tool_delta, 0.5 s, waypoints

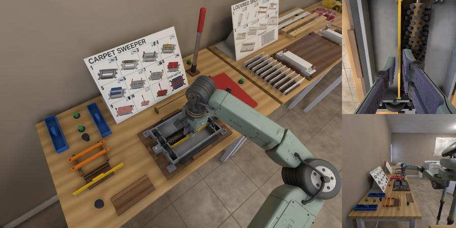R 93 626 351, -1 100 1, -58 -1 81, 12. Base. Camera 694, 2 82 57, 100 -2 0

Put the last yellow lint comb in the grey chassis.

R671497476501500500503
